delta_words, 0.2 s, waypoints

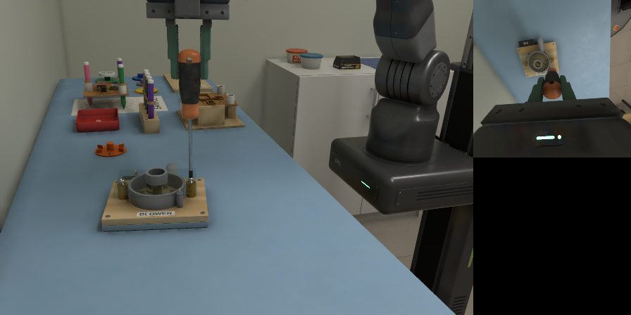R -65 125 632, 0 100 -1, 100 0 6, 31. Base. Camera 1172, 1 38 92, 100 -3 0

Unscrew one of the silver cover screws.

R left 2 down 4 near 1 ccw 29 close 10 B500500500
